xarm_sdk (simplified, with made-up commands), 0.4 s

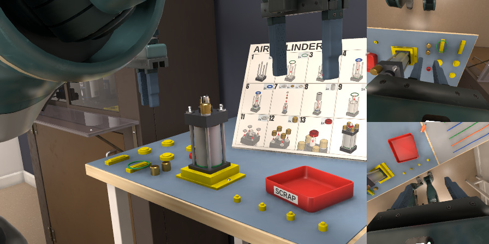R 364 -249 251, 1 -1 -100, -24 -97 0, 82. L 391 143 173, 1 0 -100, 16 99 0, 26. Base. Camera -113 -530 310, 65 73 -22, 73 -68 -8
right.set_servo_cartesian([363.7, -248.9, 250.6, 179.7, -0.6, -13.9])
right.set_gripper_position(634)
left.set_servo_cartesian([391.1, 142.9, 173.4, 179.7, 0.4, 170.9])
left.set_gripper_position(203)
base.move(0.0, 0.0, 0.0)

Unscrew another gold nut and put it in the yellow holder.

right.set_servo_cartesian([363.9, -248.9, 250.2, 179.7, -0.6, -13.9])
left.set_servo_cartesian([407.6, 124.1, 215.6, 179.5, -0.1, 123.7])
